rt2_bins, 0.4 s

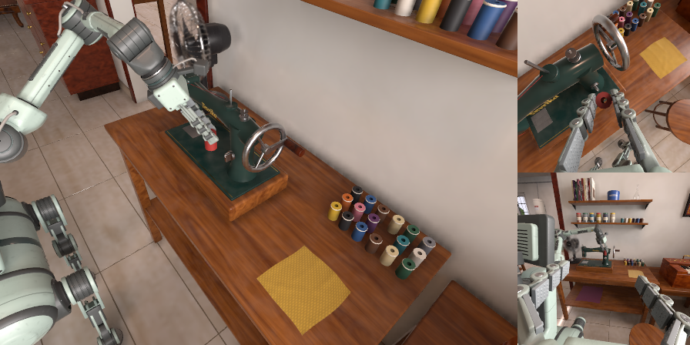R 422 -105 428, -12 99 -7, 97 11 -20, 116. L 352 597 259, 22 45 -87, 91 -42 1, 28. Camera 848 309 682, -53 48 -70, 64 77 5

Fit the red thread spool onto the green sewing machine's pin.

0 128 128 128 128 128 128 0 85 145 186 128 128 130 255
